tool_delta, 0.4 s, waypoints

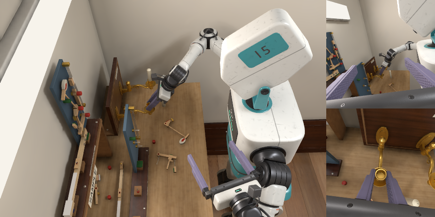R -136 1141 973, -56 83 4, 6 0 100, 28. L 99 809 492, -35 7 93, 94 5 35, 128. Base. Camera 1275, -5 77 64, 100 6 0

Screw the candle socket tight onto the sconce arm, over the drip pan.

R499500502500500500520 L500500500500500500500 B500500500
